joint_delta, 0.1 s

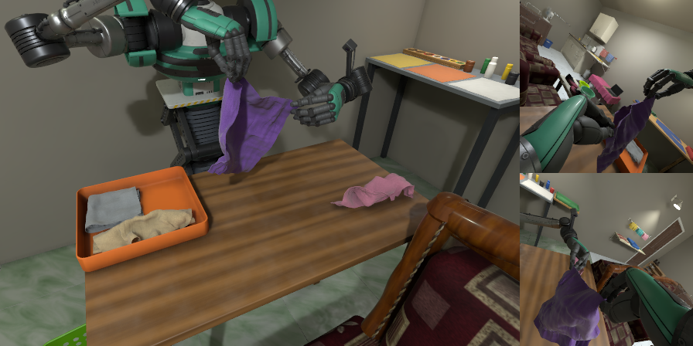R joints 107 51 -72 100 100 -64 -2, 548 -88 347, 13 16 -98, 58 79 20, 0, tips 15 42 123, 20 55 125, 4 55 125, -13 50 121, -27 52 110. L joints 42 32 -17 94 106 -63 21, 544 72 248, -35 -91 -22, -93 37 -8, 0, tips 14 -40 126, 22 -50 126, 4 -50 126, -13 -47 122, -28 -49 109. Torso joints 199. Base. Camera 1140 -333 541, -73 38 -56, 46 89 1

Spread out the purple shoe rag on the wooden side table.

R507508471517440527588501t501508497i500492497m500499500r500501500l500500500 L517522489518449526520500t502484495i499508497m500505498r500499500l500499500 B500500500
